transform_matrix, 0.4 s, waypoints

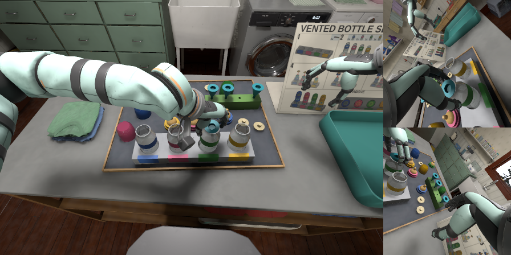R 469 -283 215, 0 0 -100, 82 57 0, 56, tips 13 5 104, 17 74 105, 3 74 106. L 409 -28 137, 11 1 -99, -50 87 -5, 49, tips 12 -8 105, 18 -71 106, 3 -67 103. Base. Head 3 45. Camera 152 4 492, 59 4 -81, 6 -100 -1
right matrix: -0.571 0.821 0.000 0.469 0.821 0.571 0.000 -0.283 0.000 0.000 -1.000 0.215; gripper: 0.056; thumb: 0.013 0.005 0.104; index: 0.017 0.074 0.105; middle: 0.003 0.074 0.106
left matrix: -0.862 -0.495 0.109 0.409 -0.498 0.867 0.005 -0.028 -0.097 -0.050 -0.994 0.137; gripper: 0.049; thumb: 0.012 -0.008 0.105; index: 0.018 -0.071 0.106; middle: 0.003 -0.067 0.103
base: 0.000 0.000 0.000
head: 0.060 0.785

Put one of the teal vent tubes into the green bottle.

right matrix: -0.571 0.821 -0.001 0.470 0.821 0.571 0.000 -0.283 0.001 -0.001 -1.000 0.215; index: 0.018 0.073 0.106; middle: 0.003 0.073 0.106
left matrix: -0.830 -0.552 0.085 0.416 -0.553 0.833 0.009 -0.029 -0.076 -0.039 -0.996 0.151; gripper: 0.057; thumb: 0.012 -0.005 0.105; index: 0.018 -0.073 0.105; middle: 0.003 -0.075 0.106
